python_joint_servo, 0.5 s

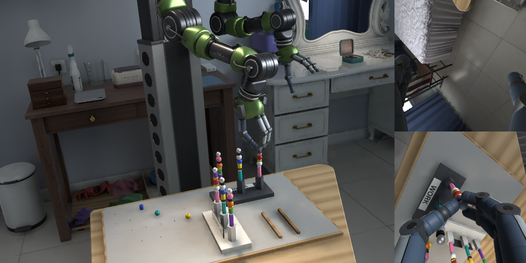R joints -4 31 49 -6 -106 -13, 624 -187 170, 23 6 -97, 93 28 23, 2, tips 0 -10 145, 12 10 146, -12 9 146. L joints 0 -18 119 -2 -100 -3, 438 224 246, 66 0 -76, -75 6 -65, 126, tips 0 75 145, 12 -74 147, -12 -74 147. Torso joints 820. Base. Camera 1452 -957 670, -77 52 -37, 59 81 -9
right.servo_j([-0.071, 0.549, 0.847, -0.105, -1.845, -0.219])
right.gripper.move(0.002)
right.move_thumb(0.000, -0.010, 0.145)
right.move_index(0.012, 0.010, 0.146)
right.move_middle(-0.012, 0.009, 0.146)
left.servo_j([0.001, -0.316, 2.079, -0.033, -1.743, -0.052])
left.gripper.move(0.126)
left.move_thumb(0.000, 0.075, 0.145)
left.move_index(0.012, -0.074, 0.147)
left.move_middle(-0.012, -0.074, 0.147)
torso.move(0.820)
base.move(0.000, 0.000, 0.000)

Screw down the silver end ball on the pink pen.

right.servo_j([-0.038, 0.521, 0.896, 0.399, -1.661, 1.014])
right.gripper.move(0.000)
right.move_thumb(0.000, -0.005, 0.143)
right.move_index(0.012, 0.005, 0.145)
right.move_middle(-0.012, 0.006, 0.145)
